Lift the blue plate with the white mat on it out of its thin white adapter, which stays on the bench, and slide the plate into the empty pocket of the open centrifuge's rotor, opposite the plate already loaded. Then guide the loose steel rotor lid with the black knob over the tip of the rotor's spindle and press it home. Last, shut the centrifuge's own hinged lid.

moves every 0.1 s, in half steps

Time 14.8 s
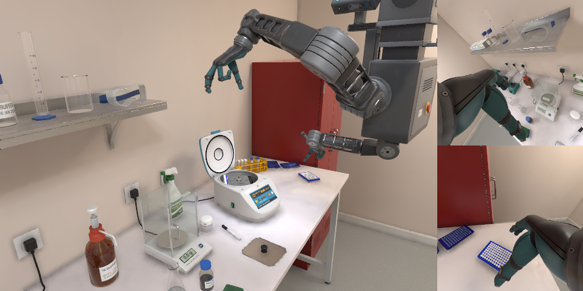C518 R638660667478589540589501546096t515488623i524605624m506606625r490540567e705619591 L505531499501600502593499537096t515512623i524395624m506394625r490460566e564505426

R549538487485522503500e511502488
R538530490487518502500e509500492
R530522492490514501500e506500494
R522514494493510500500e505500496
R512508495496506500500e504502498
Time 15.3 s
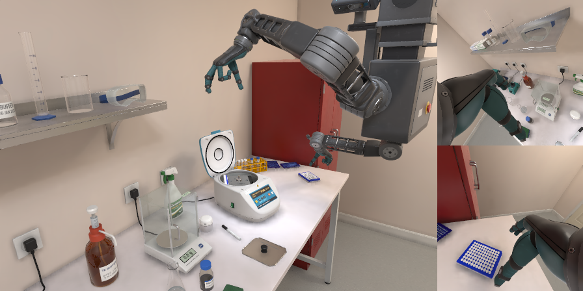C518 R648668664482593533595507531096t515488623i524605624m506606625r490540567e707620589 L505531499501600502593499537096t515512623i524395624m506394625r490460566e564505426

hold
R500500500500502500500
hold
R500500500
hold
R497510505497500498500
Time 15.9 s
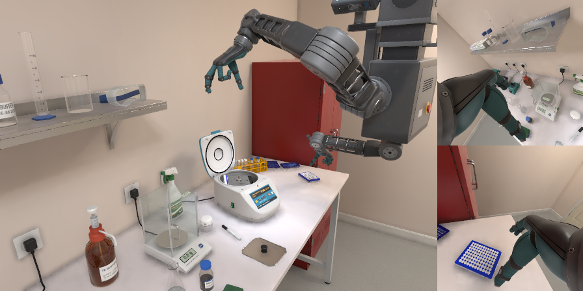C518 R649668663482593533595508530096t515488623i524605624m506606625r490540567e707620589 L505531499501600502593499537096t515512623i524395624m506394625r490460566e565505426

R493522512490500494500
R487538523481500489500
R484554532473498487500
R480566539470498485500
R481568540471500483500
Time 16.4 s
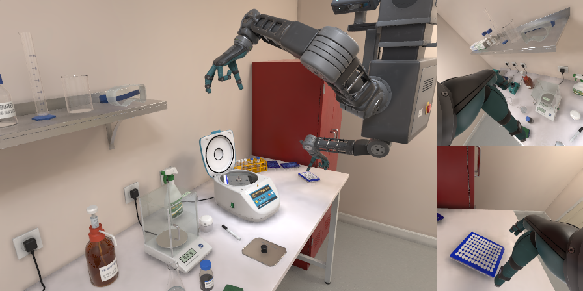C518 R646678668490598518596504529096t515488623i524605624m506606625r490540567e694618597 L505531499500600502593499537096t515512623i524395624m506394625r490460566e565505426

R484562532474500485500
R490556522480500491500
R497548510489500496500
R498538503497500498500
R500526500
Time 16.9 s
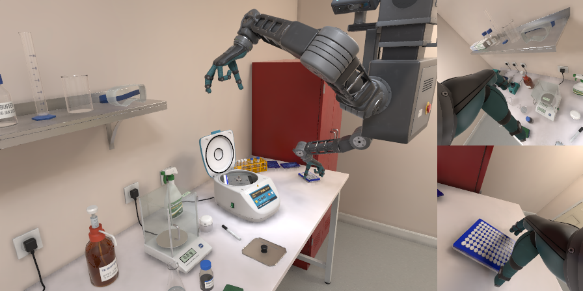C518 R644693674499600500596500528096t515488623i524605624m506606625r490540567e679611607 L505531499500600502593499537096t515512623i524395624m506394625r490460566e565505426

R500518500
hold
hold
hold
hold
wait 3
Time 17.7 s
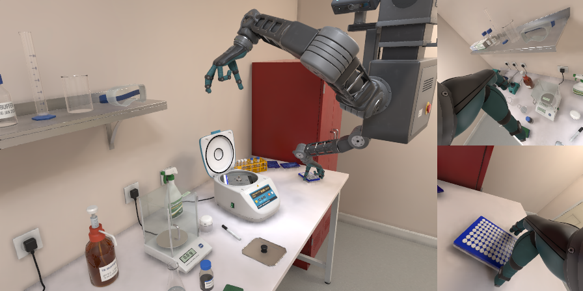C518 R644696674500600500596500529096t515488623i524605624m506606625r490540567e677610607 L505531499501600502593499537096t515512623i524395624m506394625r490460566e565505426

R501502498t500505501i500492501m500495500 L491508499499502502500t500490501i500514501m500511500
R501504498498498499500 L482518499500502504500t500488501i500515501m500512500
Ri500493501m500495500 L469534498500504507500t500487501i500513500m500512500
Rt500507500i500495500m500495500 L458548497501506510500t500488500i500510500m500512500
Ri500495500m500495500 L448564498499508513500t500489500i500505500m500511500
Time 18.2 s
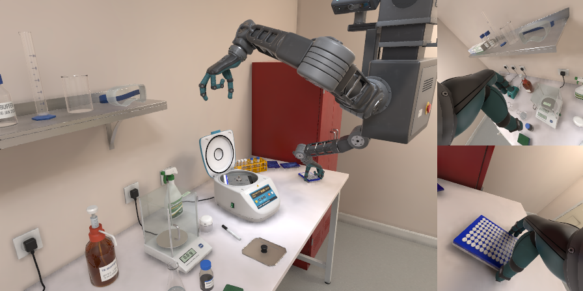C518 R644696674500600500596500529086t515496624i524595626m506599625r490540567e677610607 L498539498495600502594504533069t515496624i524413625m506411625r490460566e562511425

Rt500506500m500495500 L445574499498510515500t500495500i500505500m500505500e493536489
Rt500501500i500501500m500495500 L450584503497512517500i500501500e497528489
Rt500500501m500495500 L457586507498514520500t500495500i500503500m500502500r500500499e501518491
Rm500495500 L464590514499516518500t500498500i500501500e500510496
Rt500508501i500497500m500499500r500500499 L473590519497516517500t500494500i500503500m500504500
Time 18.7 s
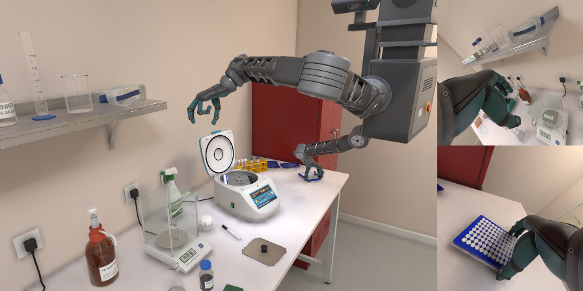C518 R644696674500600500596500529084t515495624i524596625m506594625r490540567e677610607 L486559500481598502596518523058t515489624i524417625m506416625r490460566e561517423

R500500500t500517501i499493501m500497500r500500497 L486592524497518517500t500501500i500499500m500501500
Rt501523501i499490501m500493500 L496592530497518517500t500501500r500500501
R502494501t501520500m500490500r500500497 L505590535497518517500i500499500
R500486500500502500500i499489501r500500497 L514588540497520517500
R500476500r500500497 L522584545498520515500
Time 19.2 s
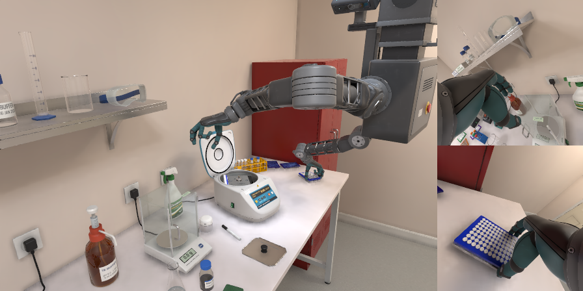C518 R644695674500600500596500529080t515500624i524595625m506595625r490540563e678610607 L485582508467594503594532506058t515490624i524416625m506417625r490460566e557524424

R500466500500500500500r500500497 L529580549498520515500
R498458496500494500500i500490501r500500497 L537576551500520516500
R492456491497490501500 L543574553501522514500
R484460484495482501500r500501497e527510493 L547568555499520513500
R476464477491474504500e529510494 L550564557499520513500
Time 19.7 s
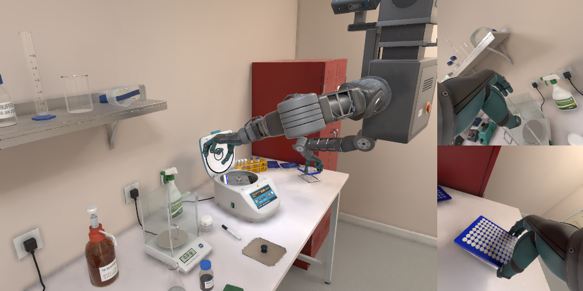C518 R641684671499600497592502538080t515500624i524595626m506595625r490541558e684613604 L496604524456589510588546488058t515490624i524416625m506417625r490460566e551541428

R471470470488468505500 L557562558500520512500
R467472465488466505500r500501499 L559556557502520513500
R466472467488466505500 L563552559502520513500
R467472465488464505500 L567552560503520511500
R467472465487464506500t500519501r499501499 L569548561503520511500
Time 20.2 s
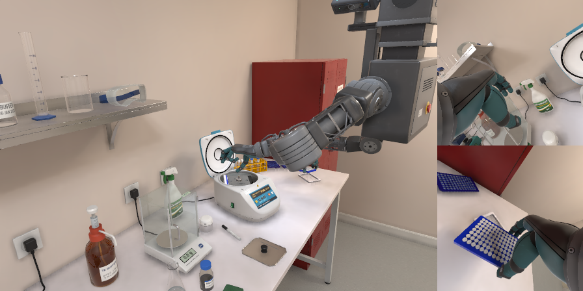C518 R633677662498599486576511564080t515500624i524595626m506595625r490542556e689615602 L512618539449584521579555473058t515490624i524416625m506417625r490460566e551564433

R465472464487464506500 L572544560503518511500
R464472466488464505500 L574540559503518511500
R466472467488464505500 L574536559503518511500
R464472466487464506500 L577534558504520509500e520562533
R466472467487464506500 L580532558504520509500e519556534
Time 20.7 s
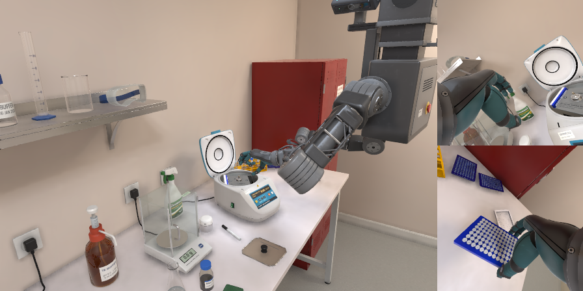C518 R624669652500597474551523583080t515500625i524594626m506595625r489543555e692616601 L532627555446578532568563463058t515490624i524416625m506417625r490460566e556584441

R464472466488464505500 L581526556504518509500e524556535
R464472466488464505500 L582524554504518509500e527556537
R464472466487464506500 L584522555506518510500e527552537
R464472466487464506500 L585518553506518510500e529548538
R464472466488464505500 L587514553506518510500e531544539
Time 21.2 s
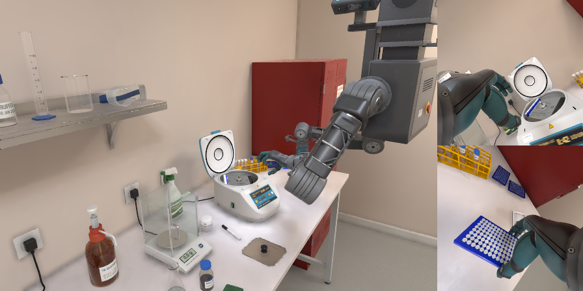C518 R615662643506593464520534592080t515500625i524594626m506595625r489543555e692616602 L554632570444571543556570456058t515490624i524416625m506417625r490460566e563598451

R463472465488466505500 L588512551506518510500e531540539
R464472463487466506500 L589506549508518509500e531538539
R464472466487464506500 L590504547508518509500e529534538
R465472464487464506500 L590500545508518509500e528532539
R463470465488464505500 L589496542507516511500e528528539
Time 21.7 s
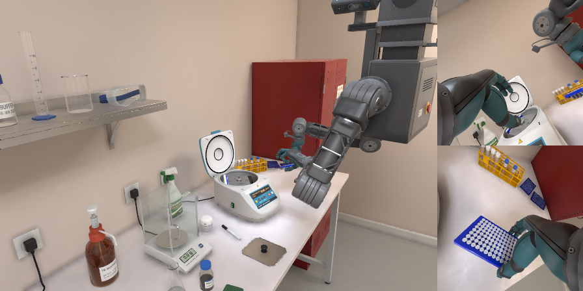C518 R605654633514589457489544589080t515500625i524594626m506595625r489543555e688614604 L578633583446562557541578453058t515490624i524416625m506417625r490460566e572608461

R463472465488464505500 L585494540506516510500
R463472465488464505500 L581492540507516508500
R465474464487464506500 L564498537507514508500
R465472464487466506500e477490512 L545504535506510506500
R466474467488468505500e480484523 L519510532502506504500
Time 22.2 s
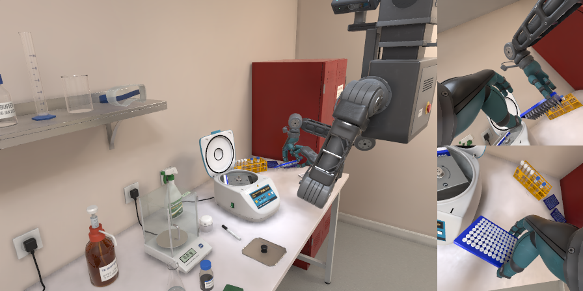C518 R596647623525585454460552575080t515500625i524594626m506595625r489543555e682612606 L595632593448555566530583454058t515490624i524416625m506417625r490460566e578614471

R470478471491472504500e482480527 L501512526502504501500
R479484481494480503500e487486518 L493510519
R489490487495488501500e491494508 L494510510
R494496494497494501500 L495506504
Rt501518501
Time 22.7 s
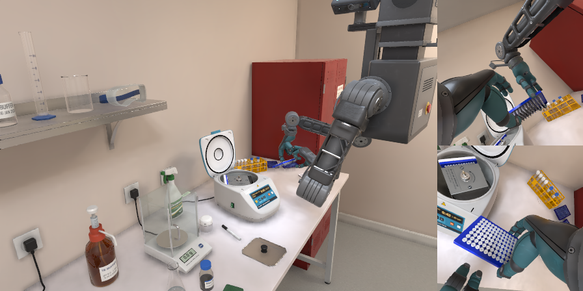C518 R592644619530584454449555566080t515500625i524594626m506595625r489543555e679609610 L593634597449555567529584454058t515490624i524416625m506417625r490460566e579615474

hold
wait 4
L499502509500498500500t500495500i500505500m500505500
L501506519501498498500
L499512530504496498500t500495500i500505500m500505500
L498516536504496498500t500496500i500505500m501505500
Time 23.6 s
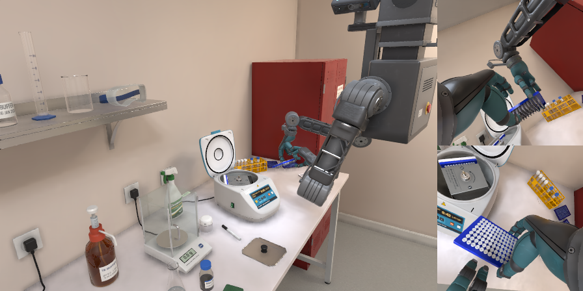C518 R593644620530584454449555567080t515499625i524594626m506595625r489543555e679609610 L593636600448554566531584455049t515485624i524421625m506421625r490460566e581616478

L492518537t500496500i500505500m501505500
L486518531t500496500i500505500m500505500
L486516520t500496500i500505500m500505500
L493510512t500496500i500505500m500505500
L497504505501500498500t500496500i500505500m500505500
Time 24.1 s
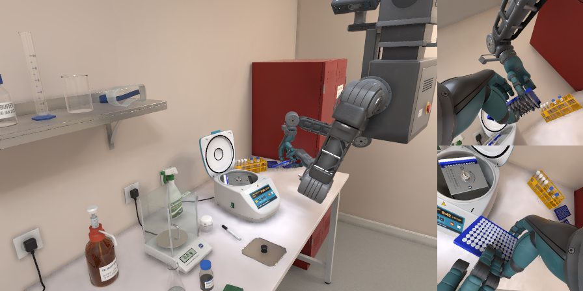C518 R592644619530584454449555567080t515499625i524594626m506595625r489543555e679609610 L591640607448554566532584456038t515480624i524428626m506428625r490460566e582617484

Lt500496500i500506500m500505500
Lt500495500i500506500m500505500
Lt500495500i500506500m500505500
Lt500495500i500506500m500505500
Lt500495500i500506500m500505500
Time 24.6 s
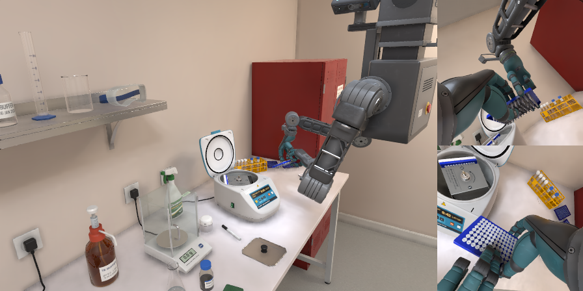C518 R593644620530584454449555567080t515499625i524594626m506595625r489543555e679609610 L591640607448554566532584457021t515473625i524438626m506437626r490460566e582617484

Lt500495500i500506500m500505500
Lt500495500i500506500m500506500
Lt500500499i500501500m500506500
Lt500494499i499503499m500502499r500500499
Lt501486496i498506497m499503497r500500497
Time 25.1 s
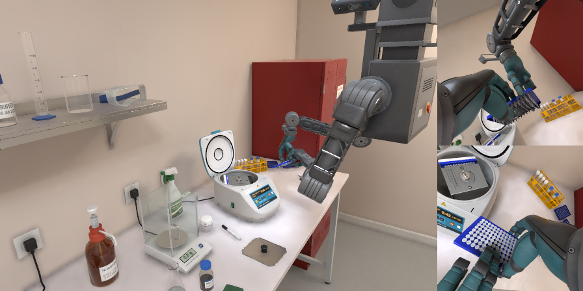C518 R593644620530584454449555567080t515499625i524594626m506595625r489543555e679609610 L591640607448554566532584457016t516473625i524442626m507442626r490460566e582617484

Lt501478494i498509497m499506496
Lt502476492i498512496m499509495r500500497
Lm500510495r500500497
Li498513495m500511495r500500497
Lr500500497
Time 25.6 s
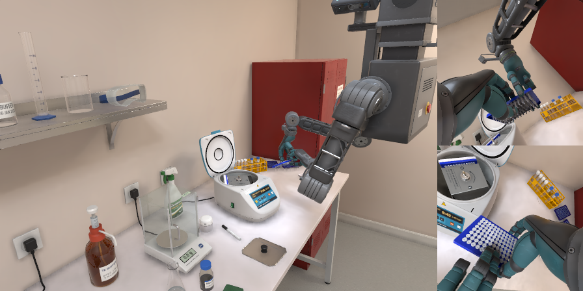C518 R593644619530584454449555567080t515499625i524594626m506595625r489543555e679609610 L591640607448554566532584457013t515470625i524442626m506441625r490460562e582617484

Lr500500497
hold
Lr500499497
hold
hold
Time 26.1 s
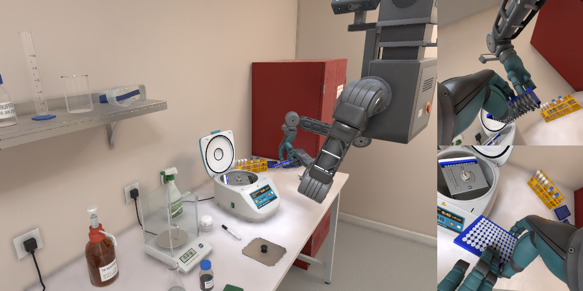C518 R593644619529584454449555567080t515499625i524594626m506595625r489543555e679609610 L591640607448554566532584457013t515470625i524442626m507441625r490459557e582617484

Lr500499499
hold
Lr499499499
Lr499499499
hold
Lr500499500
hold
hold
Lt503477492
Lm499510496
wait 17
Rt501516500m500492500
Rt501507500i500496500m500496500
Rt500499500i500501500m500501500
Rt500497500i500503500m500503500 Lm498510495
Rt500496500i500505500m500505500 Lt503477492
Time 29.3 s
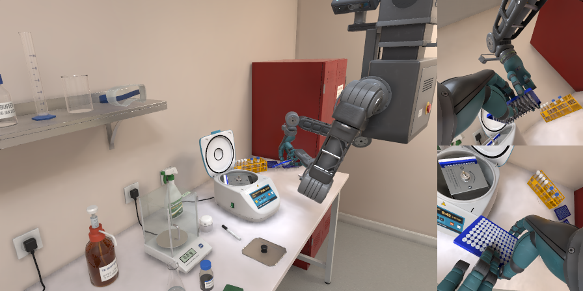C518 R593644620530584454449555567084t515497624i524596625m506596625r489543555e679609610 L591640607448554566532584457013t516470625i524442626m507441625r490457556e582617484

Rt500490499i500509499m500511500r500499503
Rt500492499m500509500r501498506
Ri500505499r501497507
Rr501498506
Rr500500505
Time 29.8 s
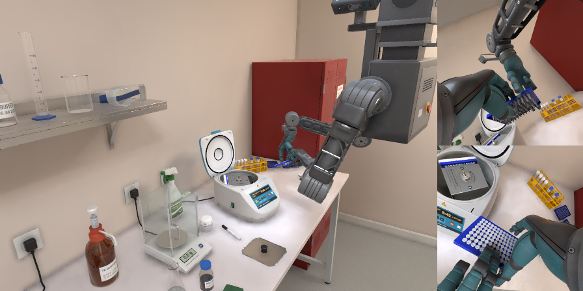C518 R592644620529584454449555567096t515488623i524606624m506606626r490540563e679609610 L591640607448554566532584457013t516470625i524442626m505442625r490457556e582617484

Rr500500503
hold
Rr500500501
R499494502
R496488507
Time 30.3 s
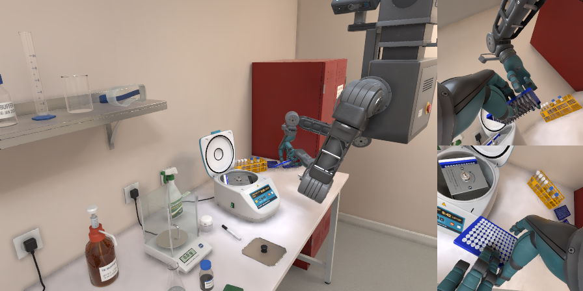C518 R592643620529584454449555567096t515488623i524606624m506606626r490540566e678609610 L591640607448554566532584457013t516470625i524442626m505442625r490457556e582617484

R492476514
R488464521
R487458527502498504500 Lt502477492
R492460530507496508500
R504474530514494512500 L497500501498498499500
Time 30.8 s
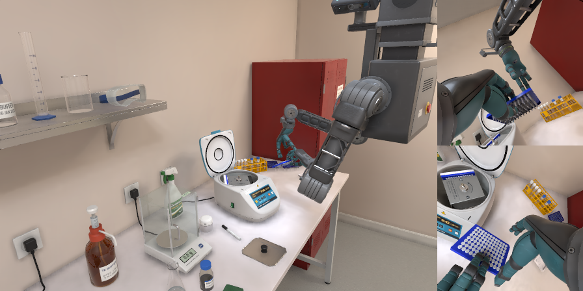C518 R590634626527586457446550567096t515488623i524606624m506606626r490540566e676606613 L591640607448554566532584457013t515470625i524442626m505442625r490457556e582617484

R514488529520494518500 L492498502498496496500e497498505
R522500526524492523500 L482496503496490491500
R525506524525490524500 L473494503493486484500
R527510525525488524500 L465492505491482479500
R527510525527488525500 L455488506491478476500
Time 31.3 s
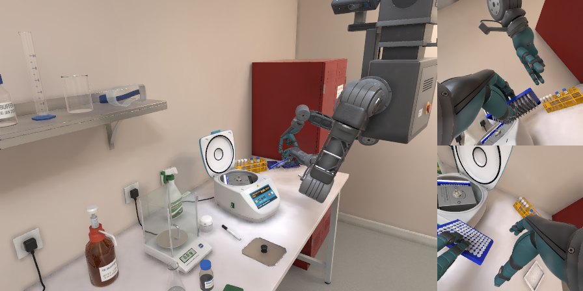C518 R595636634511597479432523570096t515488623i524606624m506606625r490540566e691608615 L584639608449564557548576457013t515470625i524442626m505442625r490457556e583617485

R527508525527490525500 L452488507489476475500i497513495
R528510523526490527500 L452490507489476475500
R527510525524490526500 L452490507489476475500m500509496
R529510526527490525500 L450490506488476477500
R527510525527490525500 L450488506488476477500e505498535
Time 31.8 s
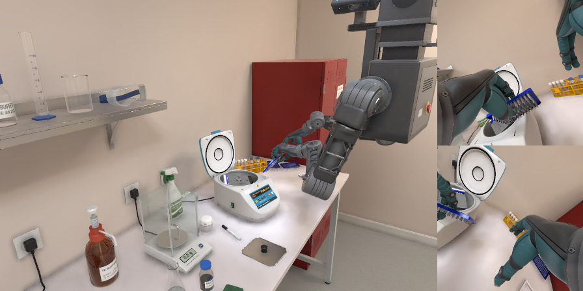C518 R601638641489599504424489564096t515488623i524606624m506606625r490540566e713609614 L571637609455580539572558462013t515470625i524442626m506441625r490457556e587618490

R527512525527490525500 L450490506489476475500
R525512524524490523500 L449488508489476475500
R523510520520490521500 L448488507489476475500
R516508516516492516500 L448490507489476475500
R510506510512496511500 L448490507489476475500
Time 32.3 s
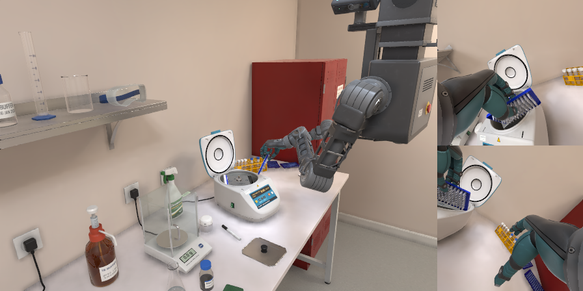C518 R606640647471594520423465553096t515488623i524606624m506606625r490540566e729606610 L559635610469593521590536475013t515470625i524442626m506441625r490457556e589616501

R506502506506498506500 L449490505489476475500
L449490505488476477500
L448492507488476477500
R498500499 L448492507489476475500e478468554
L451494504489476475500e463462548
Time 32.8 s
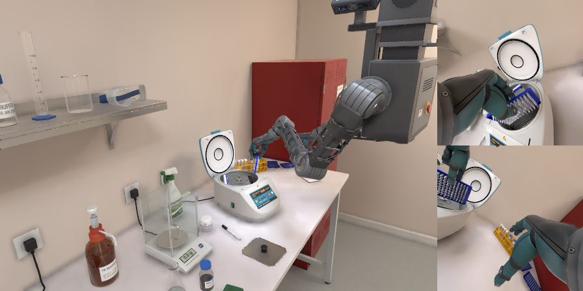C518 R607640647469593521423463552096t515488623i524606624m506606625r490540566e730605609 L546634610488599506599512493013t515470625i524442626m506441625r490457556e587611515

L452496503490478478500e457460542
L463504504492484482500e466466531
L473510503495488488500e476474521
L484512500497492494500e487486511
L493512500
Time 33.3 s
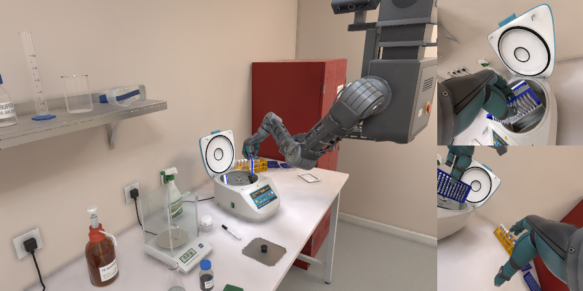C518 R607640647469593521423463552096t515488623i524606624m506606625r490540566e730605609 L539635611500600500600500504013t515470625i524442626m506441625r490457556e580603523

hold
hold
L500500500
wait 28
Lt502477492
hold
hold
